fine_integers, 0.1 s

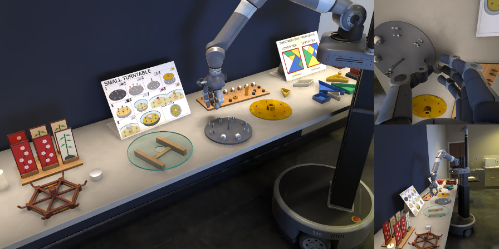R 608 298 106, 0 0 -100, 74 -67 0, 19, tips 0 -20 175, 30 14 177, 0 22 179, -30 14 177. Base. Camera 79 1804 972, 35 -77 -53, -92 -40 -4
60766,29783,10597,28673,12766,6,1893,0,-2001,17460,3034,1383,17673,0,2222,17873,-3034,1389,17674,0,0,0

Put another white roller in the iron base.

59212,35431,10477,28681,12785,27,422,0,-1477,17286,3034,1395,17677,0,1286,17600,-3034,1401,17678,8,0,0
